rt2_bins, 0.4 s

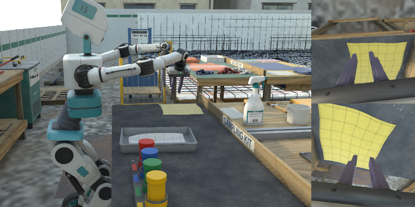R 594 -21 131, 0 41 -91, -100 0 0, 32. L 596 178 132, 0 -22 -97, 100 0 1, 32. Base. Camera 24 -1963 558, 22 95 -24, 98 -22 0

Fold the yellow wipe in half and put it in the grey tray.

0 128 128 128 128 128 128 191 128 128 128 128 128 128 190 129 128 125
